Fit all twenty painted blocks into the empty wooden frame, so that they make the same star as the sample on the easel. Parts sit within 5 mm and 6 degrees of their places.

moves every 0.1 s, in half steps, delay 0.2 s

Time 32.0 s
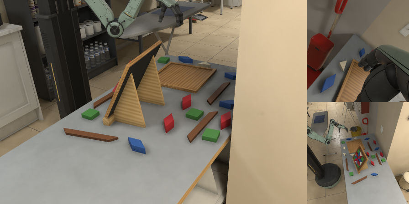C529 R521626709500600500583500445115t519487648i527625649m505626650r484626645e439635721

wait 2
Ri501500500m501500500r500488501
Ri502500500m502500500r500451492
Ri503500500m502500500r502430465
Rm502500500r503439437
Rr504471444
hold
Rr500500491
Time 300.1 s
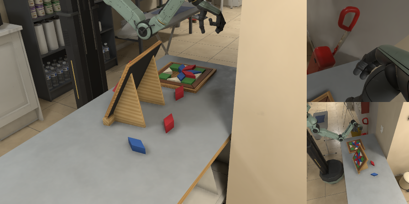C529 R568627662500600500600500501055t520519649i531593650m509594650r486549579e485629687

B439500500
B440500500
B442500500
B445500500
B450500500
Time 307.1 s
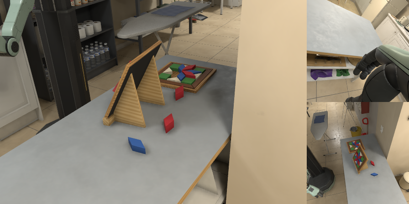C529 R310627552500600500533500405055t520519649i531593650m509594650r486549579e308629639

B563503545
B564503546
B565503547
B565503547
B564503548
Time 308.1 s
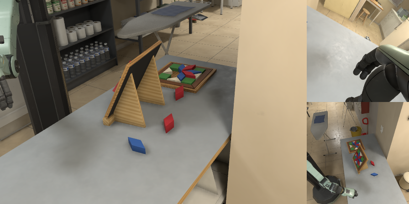C529 R370627487500600500564500423055t520519649i531593650m509594650r486549579e337629567

B556503541
B553503538
B550502535
B546502532
R498498502 B543502531
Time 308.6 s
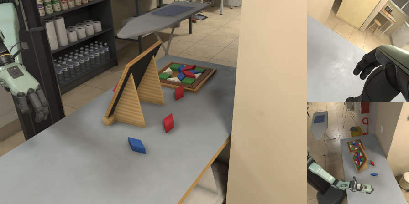C529 R404627466500600500576500435055t520519649i531593650m509594650r486549579e358629540

B539502528
B535501523
B529501519
B525501517
R496498501 B520501514
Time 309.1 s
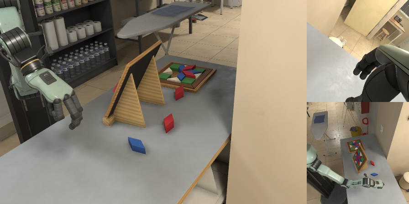C529 R431627454500600500583500445055t520519649i531593650m509594650r486549579e376629522

B515501509
B510501506
B505501503
hold
hold
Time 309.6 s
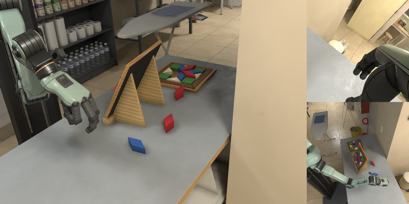C529 R442627449500600500586500449055t520519649i531593650m509594650r486549579e385629514

hold
hold
hold
hold
hold
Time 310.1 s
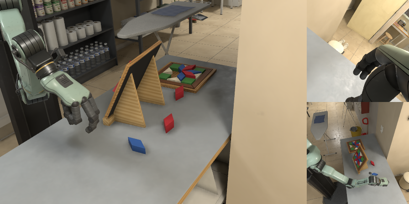C529 R442627449500600500586500449055t520519649i531593650m509594650r486549579e385629514

hold
hold
B500500500
R500506500
R500518500e500518500
R500536500e500536500
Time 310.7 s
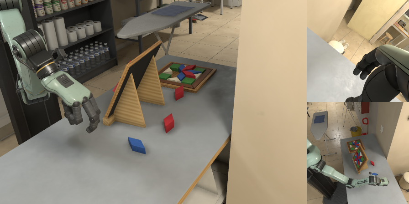C529 R443627449500600500586500449055t520519649i531593650m509594650r486549579e385629514

R500546500e500544502
R500548500e497544504
R500542500e500540502
R500530500e503534496
R500516500e503524494
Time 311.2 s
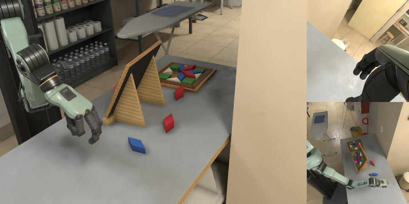C529 R443638449500600500586500449055t520519649i531593650m509594650r486549579e385639515

hold
hold
hold
hold
R513514518500490500500
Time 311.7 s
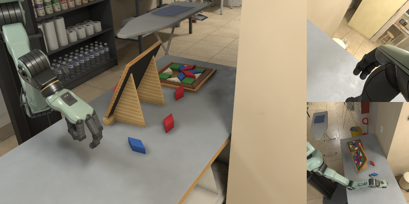C529 R443641449500600500586500449055t520519649i531593650m509594650r486549579e385644514

R530530539500478500500
R545544560500468500500
R555552574500462500500
R561556585500456500500
R563558587500452500500
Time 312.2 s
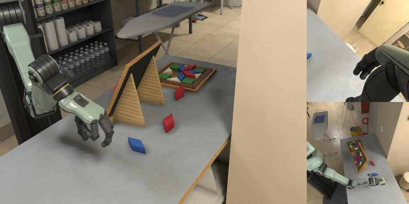C529 R450649459500600500594500466055t520519649i531593650m509594650r486549579e386647518

R565558587502452498500
R565560587502454498500
R562560583500456500500
R555560576500460500500
R543552562502468498500
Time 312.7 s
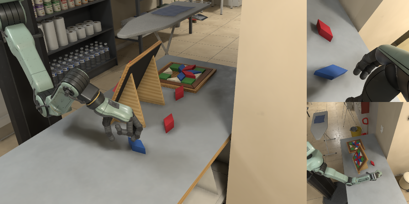C529 R468665483499600500599501510055t520519649i531593650m509594650r486549579e391653529

R530540541502478498500
R515522521500488498500
R505506507
hold
hold
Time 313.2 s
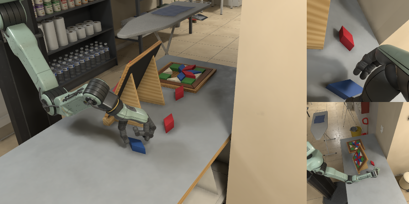C529 R477676495500600500595500533055t520519649i531593650m509594650r486549579e395654535

R500518498
R500532498
R500526498
R500514500
hold
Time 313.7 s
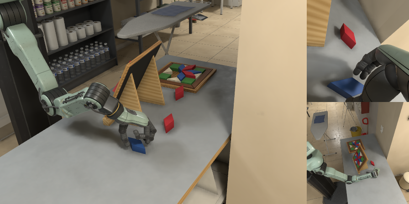C529 R477680495500600500595500532055t520519649i531593650m509594650r486549579e394655536

hold
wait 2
Rt500504500i500496500m500496500
Rt500506500i500494500m500495500
Ri500494500m500495500
Rt500505500i500494500m500495500
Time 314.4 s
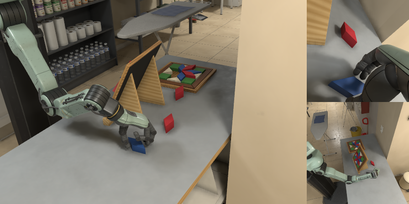C529 R477681495500600500595500532051t520521649i531591650m509592650r486549579e394656537

Rt500505500i500494500m500495500
Ri500494500m500494500
Rt500500499i500498500m500494500
Rm500498500
Rt500506499i499496499m500499499
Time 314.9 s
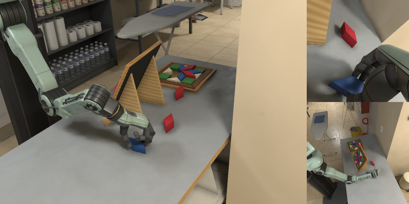C529 R477681495500600500595500532038t520527649i531583651m509584650r486549579e394656537

Rt500511499i499495499m500499499r500500497
Rt501514498i499494498m499497498
Rt501512498m499496499r500500496
R500484500i499493499m500495499r500500497
R502458500m500495499r500500497
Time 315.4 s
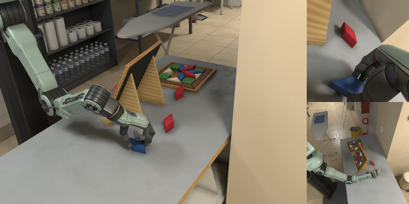C529 R477681495500600500595500532036t519528649i531583650m508584650r486549577e394656537

R511428506500496500500r500501497
R524406514500490500500i500493498r500501497
R543396523500484500500
R559398536502476500500r500501497
R570404546502468502500
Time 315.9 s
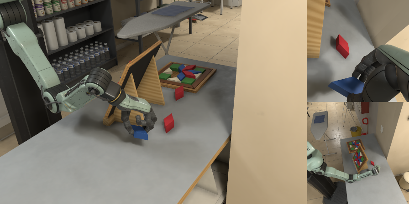C529 R481663497500600500593500537036t519528649i531582650m508583650r486550572e399650533

R576412555500462500500r500501497
R577420563500458500500
R576426571500454500500
R573434578500452498500
R565444585500452498500
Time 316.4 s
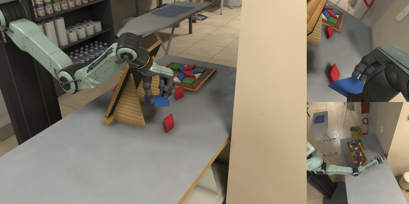C529 R501639511499600500574501567036t519528649i531582650m508583650r486551568e420628530

R559454590500454498500
R553460602500456498500
R545468612500460498500
R538476619500466498500
R531484622500472500500
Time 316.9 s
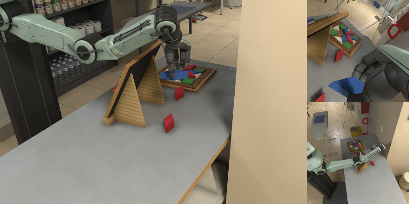C529 R518625537500600500538500593036t519528649i531582650m508583650r486551568e438601539

R523492625500480500500
R517498624502486498500
R510504625502490498500
R506506627500494500500
R502512628
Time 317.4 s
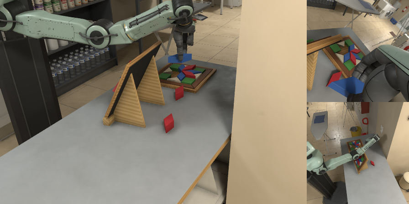C529 R526623572500600500517500599036t519528649i531582650m508583650r486551568e447593557

R498516627t502511498i499493499r500501499
R494520625502506498500
R490524624502510498500
R487530621502512500500
R485538621500516500500
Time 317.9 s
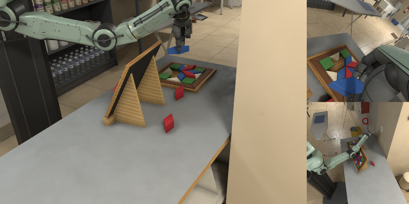C529 R526627607500600500518500598036t520528649i531582650m508583650r486552567e447603577

R483548617500520500500
R483560609502522500500
R482574598502524498500
R485588583500524498500
R488600561500522498500
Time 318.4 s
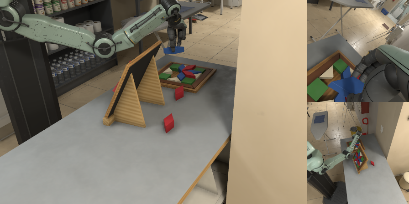C529 R522641639499600500535500594036t520528649i531582651m508583650r486552567e441618595

R492598537500516498500
R497584518502508500500
R499560506502504500500
R500528500500502498500
hold
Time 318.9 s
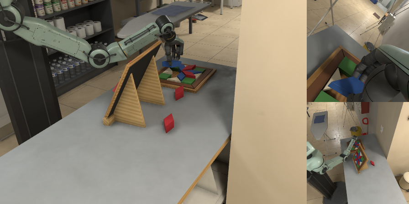C529 R520665652499600500549500587036t520528649i531582651m508583650r486552567e431633603

hold
hold
R500506498
R501512496502502500500
R500514498
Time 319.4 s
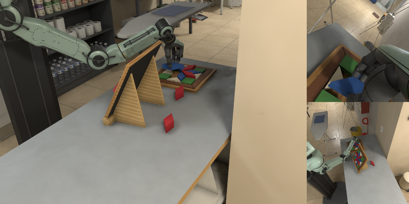C529 R520668652500600500549500587036t520528649i531582651m508583650r486552567e430635603

R500512500
R498508500
R498506500500498500500
R500508500
R500510500
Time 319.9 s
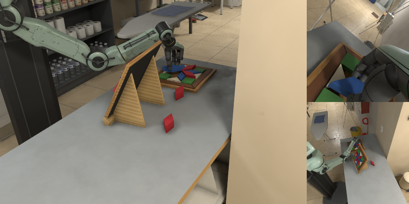C529 R520671652500600501550499587036t520528649i531582651m508583650r486552567e429636602

R500508498500502500500
R500506498500504500500
R500508498
R500510500
R500508500
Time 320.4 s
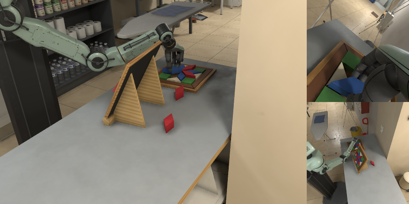C529 R520673652500600501551499586036t520528649i531582651m508583650r486552567e429637602

R498506500
R496508499
R498510500
R500510502
R500506502
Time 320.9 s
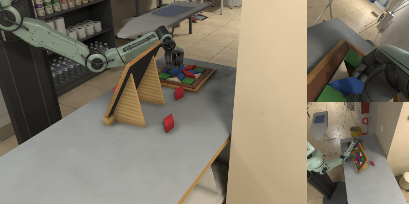C529 R520676652500600501551499586036t520528649i531582651m508583650r486552567e428638602

hold
R498500500
hold
hold
Rt501508499i499495499m500496499
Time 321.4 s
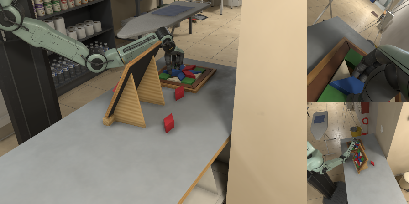C529 R520677652500600501551499586036t520528649i531582651m508583650r486552567e427638602

R500500500t500503500i500498500m500499500
Rt500499500i500501500m500501500
hold
Rt500499500i500501500m500501500
Rt500499500i500501500m500501500
Rt500497500i500503500m500503500
Rt500493500i500508500m500506500r500498503
Rt500493499i500506499r500497507
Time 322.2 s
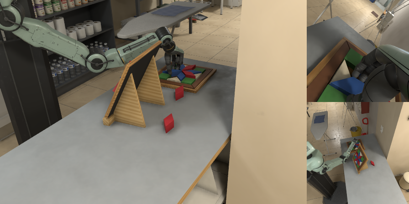C529 R520677652500600501551499586040t519526649i531584651m508585650r486552567e427638602

Rt500494499r500497509
Rt500498500r500498508
Rt500502500r500500505
Rt500504500r500500503
Rt500503500
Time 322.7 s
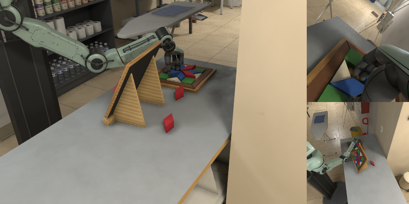C529 R520677652500600501551499586053t519518648i531591650m508591650r486548577e427638602

Rr500500501
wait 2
R501476496500502500500t500497500i500503500m500503499
R502454490500508500500
R503458470500528500500m500502500
R502478448500550500500
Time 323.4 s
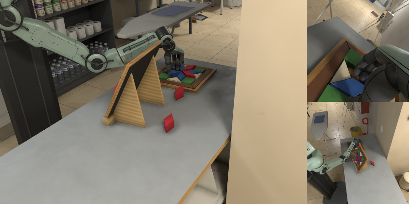C529 R520677652499600501551499586050t519522648i531591650m508591650r486548579e428638602

R504490436500560500500
R504492434498564500500
R505496432498566502500
R507498432498566502500
R507500430498566500500
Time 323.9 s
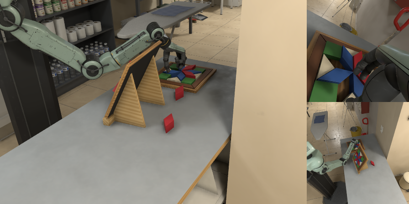C529 R521669638500600501584499555055t519519648i531594650m508593650r486548579e421646599

R505502430498566500500
R505502432498566500500
R507502432498568500500
R507506432498566502500
R507508432498566502500
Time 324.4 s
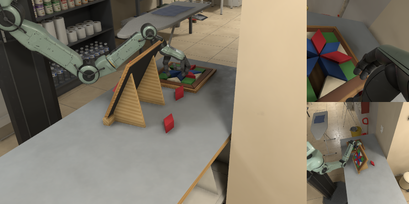C529 R522668619500600501600500495055t519519648i531594650m508593650r486548579e417651598

R506510434498564502500
R506512438496558501500
R504516450496548499500
R502520464498534500500
R501512480498518502500
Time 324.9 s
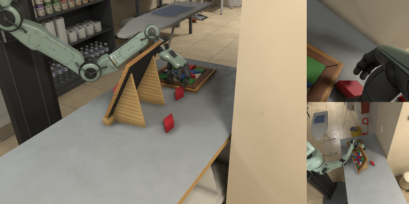C529 R524671601500600501579501438055t519519648i531594650m508593650r486548579e420647598

R501504494498506500500
hold
hold
R500516500
R500534500
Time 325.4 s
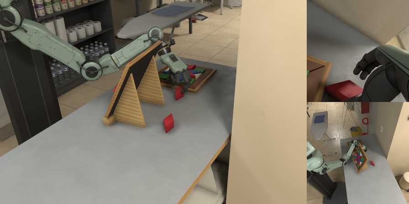C529 R524674596500600500567500426055t519519648i531594650m508593650r486548579e421646598

R498530500
R500514500
hold
R498500500
hold
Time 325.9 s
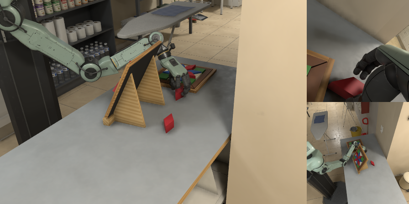C529 R524679596500600500567500426055t519519648i531594650m508593650r486548579e420648598

hold
Rt500502500i500498500m500498500
Rt500505500i500495500m500495500
R500500500t500505500m500495500
Rt500505500i500495500m500495500
Rt500504500i500495500m500495500
Ri500495500m500495500
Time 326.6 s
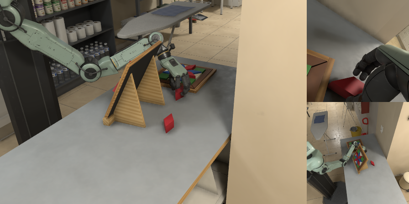C529 R524679596500600500567500426048t519522648i531590650m508589650r486548579e420648598

Rt500503500i500495500m500495500
Rt500504500i500495500m500495500
Rt500499500i500495500m500499500
Rt500502500i499500500m500499499
Rt500507499i499499500m500497499r500500498
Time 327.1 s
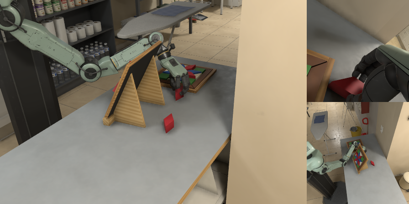C529 R524679596500600500567500426038t520526649i531583650m508583650r486548579e420648598

Rt501512498i499498499m500495498r500500496
R500496500i500496499
R500476500t501511498i500494498m499494498r500500497
R499452504500498500500r500500497
R499440532500484500500r500501497
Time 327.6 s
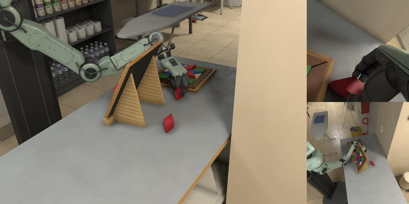C529 R524679596500600500567500426036t520527649i531583650m509582650r486548576e420648598

R500440563500470502500i499495499r500501497
R500456591500456502500r500501497
R499474609500446500500
R498484615502444498500r500501497
R498490617502444500500
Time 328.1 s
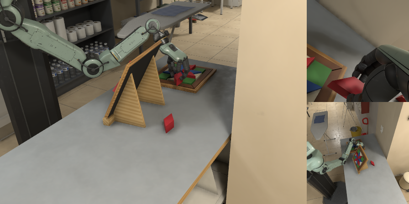C529 R524665612500600499585500447036t520527649i531582650m508582650r486550571e422645602

R500494617502442500500
R500500617502442498500t500511498r500501498
R498504611502446498500
R498508603502450498500
R499512581502460498500
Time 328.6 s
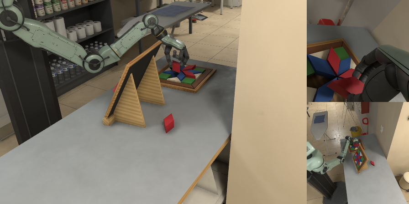C529 R524663644500600499600500499036t519527649i531582650m508582650r486551568e421642610

R499516557502472500500
R502510529504486501500
R501504508
R500502498502500498500
R498500498
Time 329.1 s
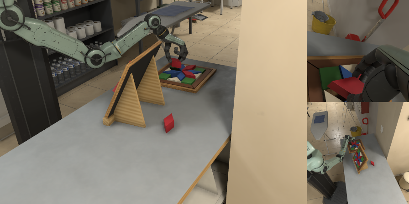C529 R524666661500600500597500526036t519527649i531582650m508582650r486551567e423639615

hold
R500500500
R500506500
R500510500500498502500
R500512500
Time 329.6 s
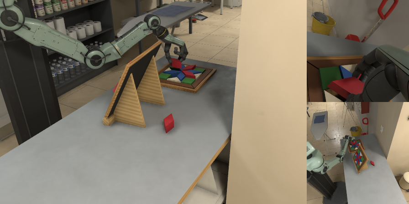C529 R524666661501600500597499526036t519527649i531582650m508582650r486551567e422639615

R500512500
R498514500
R500514500
R502510498
R503508496
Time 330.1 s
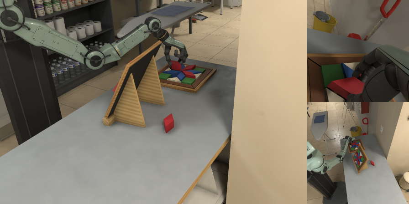C529 R524670661500600500596500527036t519527649i531582650m508582650r486551567e422640614

R503508496
R500508498
R498508500
R498506502
R500508502
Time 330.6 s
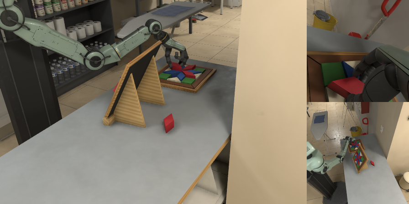C529 R524673660500600500596500527036t519527649i531582650m508582650r486551567e422640614

R500510500
R498510500
R498506500
hold
R500500500
